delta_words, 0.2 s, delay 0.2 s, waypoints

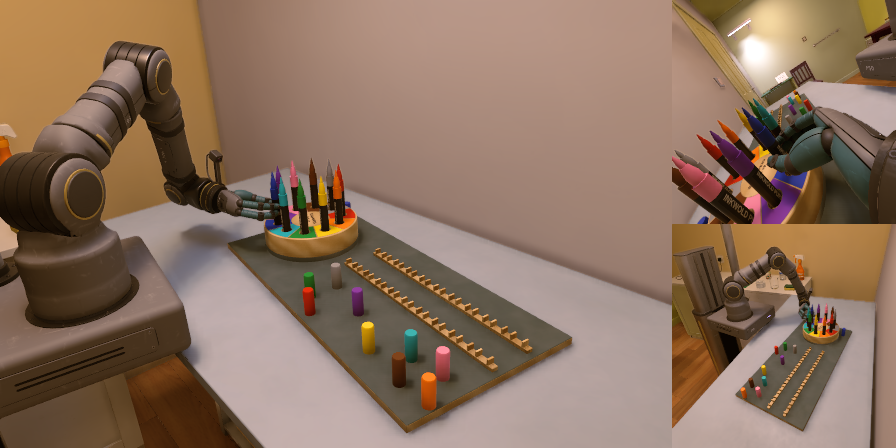R -149 375 962, 97 20 12, 12 0 -99, 16, tips 12 25 105, 17 53 106, 4 54 105. Base. Camera 474, -3 40 92, 100 7 0

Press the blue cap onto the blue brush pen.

R left 19 up 12 near 2 open 17t500492500i500508500m500508500 B500500500
